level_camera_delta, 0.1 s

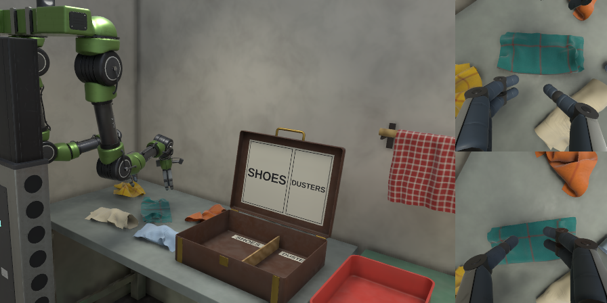R -254 615 1838, 15 99 3, 16 0 -99, 40, tips 0 -29 145, 12 27 146, -12 28 146. L -434 611 1848, 43 90 7, 16 0 -99, 39, tips 0 29 145, 12 -28 147, -12 -28 146. Base. Camera 1532, 1 23 97, 100 -5 0

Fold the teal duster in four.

R500502500500500501501t500499500i500501500m500500500 L502502500500499501500t500500500i500500500m500499500 B500500500
